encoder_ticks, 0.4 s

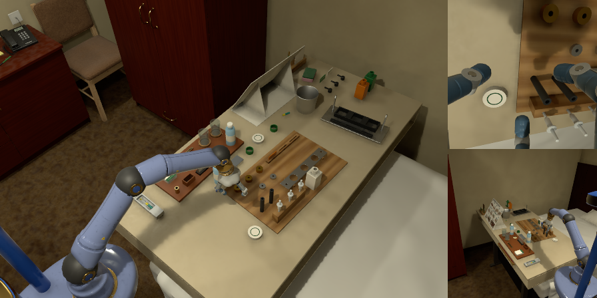R joints 4 44 -16 67 15 58 8, 676 -135 1041, 23 -4 -97, 85 -48 22, 73, tips 0 -45 147, 38 22 147, -39 22 146. Torso joints 579. Base. Camera -23 -780 2332, 48 47 -74, 66 -75 -5
2090,2547,1863,2808,2215,2705,2144,73,0,-45,147,38,22,147,-39,22,146,579,0,0,2048

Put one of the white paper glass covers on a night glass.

2188,2628,1900,2704,2200,2791,1972,74,0,-45,147,39,22,147,-39,22,146,579,0,0,2048
